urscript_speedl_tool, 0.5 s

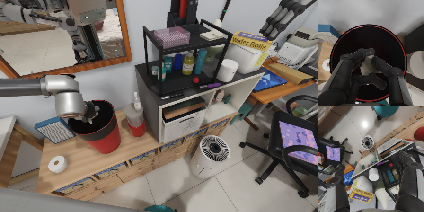R 340 109 335, 0 100 0, -99 0 12, 126, tips 0 -75 145, 23 74 147, 0 74 147, -23 74 147. L -345 504 410, -23 81 54, 92 0 39, 11, tips 0 10 144, 23 -1 142, 0 -19 148, -23 22 97. Base. Head 7 48. Camera 827, 0 74 67, 100 0 0

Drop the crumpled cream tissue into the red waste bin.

speedl(in_tool([0.000, 0.000, 0.000, 0.00, 0.00, 0.00]), a=5) # right
rq_move(0) # right
set_thumb([0.000, 0.000, 0.000]) # right
set_index([0.000, 0.000, 0.000]) # right
set_middle([0.000, 0.000, 0.000]) # right
set_ring([0.000, 0.000, 0.000]) # right
speedl(in_tool([0.000, 0.000, 0.000, 0.00, 0.00, 0.00]), a=5) # left
rq_move(157) # left
set_thumb([0.000, 0.068, 0.009]) # left
set_index([0.000, -0.036, 0.009]) # left
set_middle([0.000, -0.064, 0.011]) # left
set_ring([0.000, 0.000, 0.000]) # left
set_base([0.000, 0.000, 0.000])
set_head([0.00, 0.00])
